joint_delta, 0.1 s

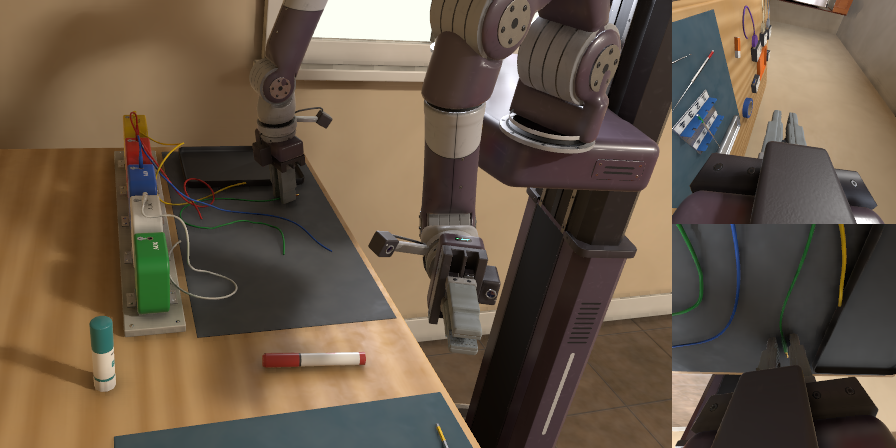R joints -14 35 57 69 -5 30 -7, 382 -116 15, -17 -8 -98, 43 -90 0, 18. L joints 32 22 85 85 47 -98 98, 258 503 181, 20 98 -1, 1 1 100, 10. Torso joints 818. Camera 511 1019 602, -18 -85 -49, -98 14 11

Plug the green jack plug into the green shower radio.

R500502501499500498500500 L500500500500500500500501
